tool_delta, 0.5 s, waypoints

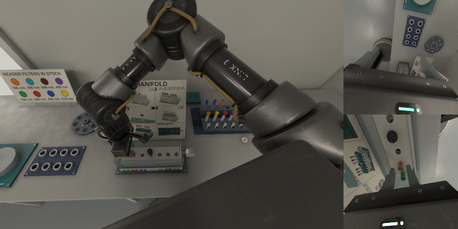R -166 509 214, 1 100 0, 3 0 -100, 30. L -525 246 118, 1 100 0, 3 0 100, 110. Base. Head -21 52. Camera 626, 0 79 62, 100 0 0

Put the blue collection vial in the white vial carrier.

R587462455500500500500 L500500500 B500500500 E500500
